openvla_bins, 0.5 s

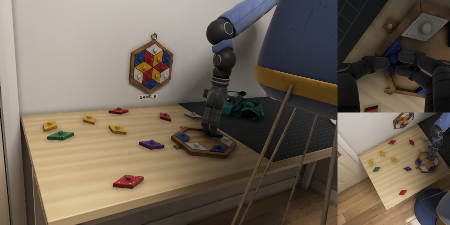R 156 69 1032, -12 93 34, -34 28 -90, 12, tips 0 -20 158, 15 17 159, -15 14 159. Base. Camera 1216, 12 -93 -34

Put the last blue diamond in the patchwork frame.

123 110 125 128 132 130 37 128 128 128 128 129 128 128 130 128 128 128 128
